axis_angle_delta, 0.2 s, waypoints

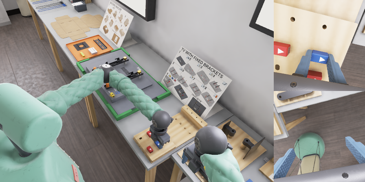R 519 -295 289, 0 0 -100, 0 -100 0, 110. L 590 -7 32, 0 0 -100, 0 -100 0, 33. Camera 161 -462 1019, 39 61 -69, 84 -54 0

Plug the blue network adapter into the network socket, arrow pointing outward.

right position: 0.0 0.0 0.0; rotation: -0.68 -0.73 0.02 0.1
left position: 0.1 0.1 2.5; gripper: 2.3
